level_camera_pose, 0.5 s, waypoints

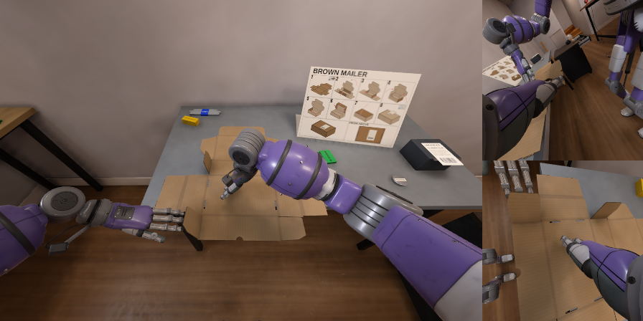R 22 496 255, 41 82 -40, -58 57 58, 30, tips 55 104 74, 27 143 97, 4 154 101, -18 145 97. L -261 529 177, 14 99 1, -98 14 -12, 28, tips 55 -104 75, 27 -142 100, 4 -152 104, -18 -145 97. Base. Head 0 49. Camera 1370, 0 75 66, 100 0 0
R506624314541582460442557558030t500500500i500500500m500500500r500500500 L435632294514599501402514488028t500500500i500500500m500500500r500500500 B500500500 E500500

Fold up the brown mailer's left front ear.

R507626313544579456444562556015m500489512 L455634294501600500401501488029i500498496m500498497
